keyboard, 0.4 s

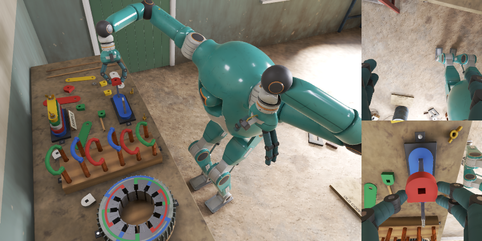R -290 700 984, 12 96 -26, 91 0 42, 40, tips 0 -29 145, 12 29 146, -12 28 147. L 244 575 497, 0 100 0, -53 0 85, 126, tips 0 75 145, 12 -74 147, -12 -74 147. Base. Camera 846, 2 70 71, 100 -3 0

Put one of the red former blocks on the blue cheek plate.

R> a1 f15 s1 x15
